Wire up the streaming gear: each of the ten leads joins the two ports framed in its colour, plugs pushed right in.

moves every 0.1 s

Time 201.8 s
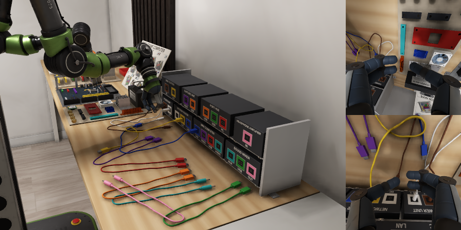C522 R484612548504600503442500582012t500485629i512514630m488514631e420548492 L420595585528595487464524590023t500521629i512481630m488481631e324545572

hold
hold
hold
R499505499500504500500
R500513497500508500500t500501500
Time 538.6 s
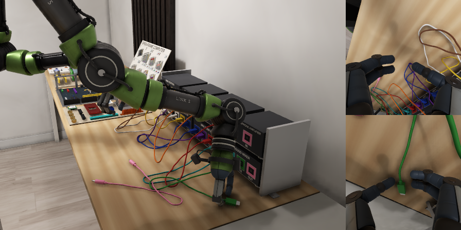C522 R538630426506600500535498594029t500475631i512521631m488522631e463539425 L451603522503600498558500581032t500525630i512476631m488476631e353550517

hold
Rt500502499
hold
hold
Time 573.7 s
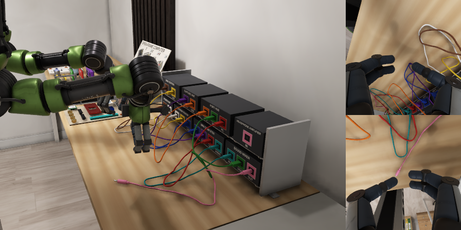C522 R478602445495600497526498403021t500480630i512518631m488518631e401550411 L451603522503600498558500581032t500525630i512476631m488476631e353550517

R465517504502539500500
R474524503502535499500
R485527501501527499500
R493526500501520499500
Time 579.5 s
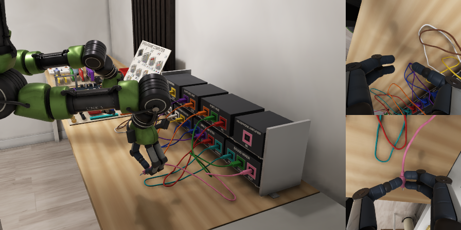C522 R489612432517599496572485433003t500490627i512510631m488509631e407551414 L451603522503600498558500581032t500525630i512476631m488476631e353550517

R519487490492463478500
R519488492490462480500
R518490494489461483500
R518490495487460486500
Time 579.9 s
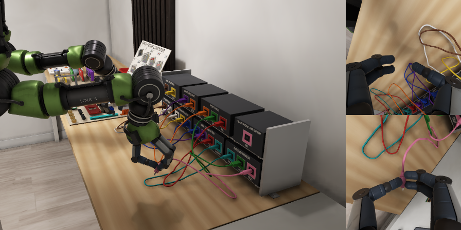C522 R496608429540592498588461473003t500490627i512510631m488509631e404550413 L451603522503600498558500581032t500525630i512476631m488476631e353550517

R518490496486459489500
R518490498485459492500
R518490499484459495500
R518490500483459497500t500507497i500490493m500490494
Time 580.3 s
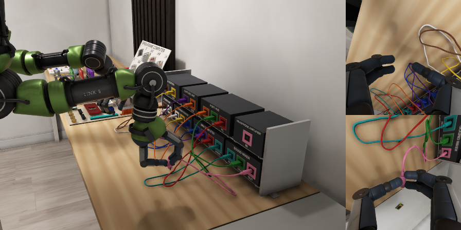C522 R503604428548588505585452524003t500490627i512510631m488509631e406551413 L451603522503600498558500581032t500525630i512476631m488476631e353550517

R519491501483459500500
R520490502483460503500
R522489503483460506500
R523488504483460508500
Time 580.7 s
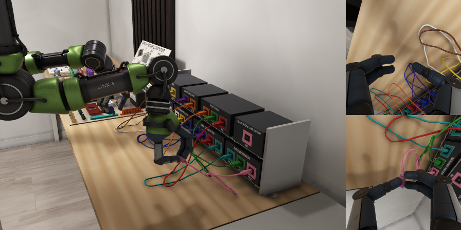C522 R510601429543590509567462564003t500489627i512510631m488509631e414551414 L451603522503600498558500581032t500525630i512476631m488476631e353550517

R525488506484461511500
R527488507485462514500
R531488508488463517500
R533488509491464519500
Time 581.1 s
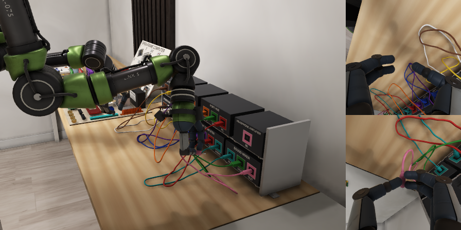C522 R520597432522597508529486595003t500489627i512510631m488509631e429550418 L451603522503600498558500581032t500525630i512476631m488476631e353550517

R534488510493463516500
R533490512496462510500
R534493514498460504500
R534495516500460501500
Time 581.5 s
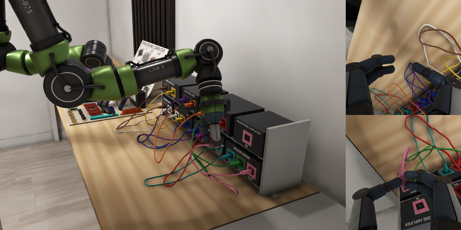C522 R531595435506599508492492599003t500489627i512510631m488509631e443547423 L451603522503600498558500581032t500525630i512476631m488476631e353550517

R534498516501464500500
R532502516501469500500
R527506513501480499500
R521507510
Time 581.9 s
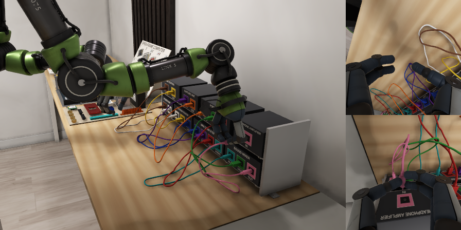C522 R543596441502599511454491588003t500489627i512510631m488509631e450545425 L451603522503600498558500581032t500525630i512476631m488476631e353550517

R512505506
R505502503
hold
R499499500500500500500
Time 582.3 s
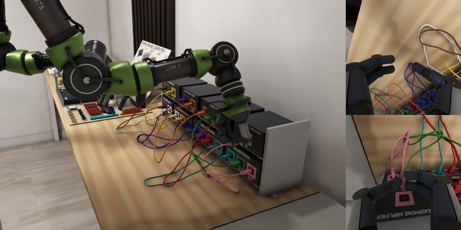C522 R545597442502599511453491588003t500489627i512510631m488509631e453543426 L451603522503600498558500581032t500525630i512476631m488476631e353550517

hold
hold
R501497501501499498500
R503495503502498496500
R505495504502497496500t500507498i500489492m500490493
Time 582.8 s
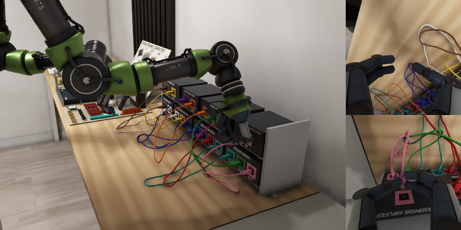C522 R546596443504599512452491587003t500489627i512510631m488509631e452544426 L451603522503600498558500581032t500525630i512476631m488476631e353550517

R506496504502498497500
R507497504501498498500
R506498503
R505499503
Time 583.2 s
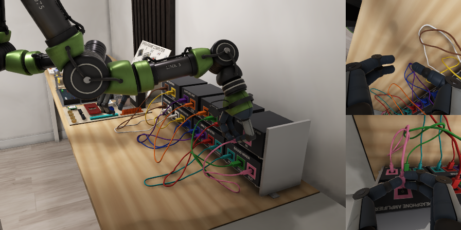C522 R548595444506599514449491586003t500489628i512510631m488509631e453543426 L451603522503600498558500581032t500525630i512476631m488476631e353550517

R505499503
R505499503
R506499503
hold
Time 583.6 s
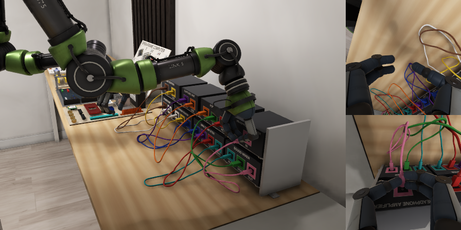C522 R550595445506599514449491586003t500489629i512509631m488508630e455542427 L451603522503600498558500581032t500525630i512476631m488476631e353550517

hold
Rt500508494i500497500m500495499
Rt500508495i500497501m500496500
hold
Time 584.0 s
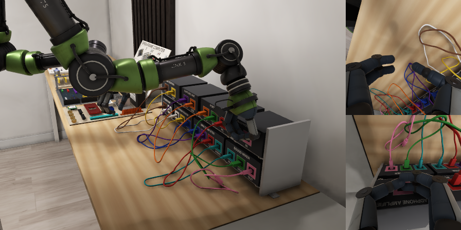C522 R551596445506599514449491586000t500495626i512502626m488502627e456542427 L451603522503600498558500581032t500525630i512476631m488476631e353550517

Rt500507496i500496500m500496499
Rt500507495m500495498
R500499500t500510493i500494497m500493497
R501499501t500508495i500495498m500494498
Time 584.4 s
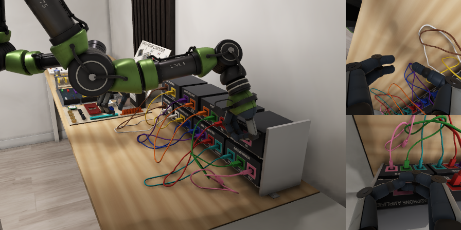C522 R551595445506599514449491586000t500495627i512501627m488501627e456542427 L451603522503600498558500581032t500525630i512476631m488476631e353550517

R503498502t500505498i500498500m500497500
R505498503t500501500i500501502m500501501
R506498503t500498501i500503503m500503502
R507497503t500499500
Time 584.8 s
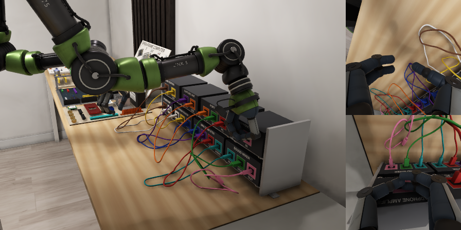C522 R553595446506599514449491586000t500494628i512502629m488502629e458541428 L451603522503600498558500581032t500525630i512476631m488476631e353550517

R507497504
R509497505m500500501
R511497506
Rt500501500i500499500
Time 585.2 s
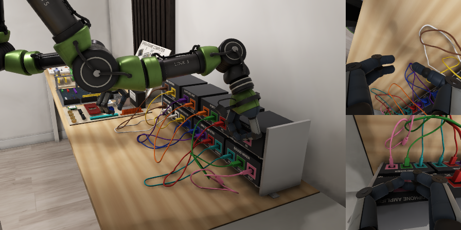C522 R553595446505599513449491586000t500493628i512504630m488503629e459540428 L450603522503600499558499581032t500525630i512476631m488476631e353550517

Rm500499501
hold
hold
R499498500
R488498495t500497500i500505500m500504501
